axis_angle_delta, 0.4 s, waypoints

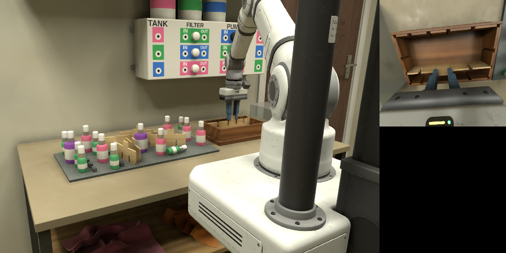R 646 -297 74, 0 0 -100, 1 100 0, 23. Base. Camera -368 514 382, 83 -50 -26, -51 -86 2

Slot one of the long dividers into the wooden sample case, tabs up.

position: 0.0 0.0 -0.1; rotation: 0.79 0.58 -0.22 0.1; gripper: 3.8
